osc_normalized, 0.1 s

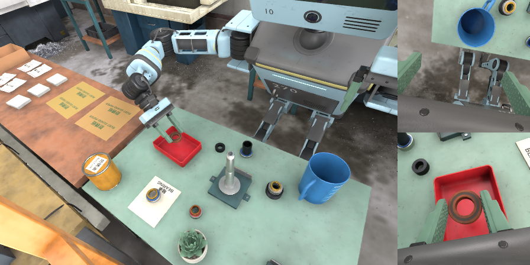R 513 -283 76, 5 72 -69, 100 -7 0, 44. L 384 199 306, 0 0 -100, 0 -100 0, 110. Base. Camera 823 114 625, -49 -45 -74, -59 80 -9

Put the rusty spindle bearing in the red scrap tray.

[0.000, -0.001, -0.021, 0.000, 0.000, 0.000, 0.37, 0.000, 0.000, 0.000, 0.000, 0.000, 0.000, -1.00, 0.000, 0.000, 0.000]
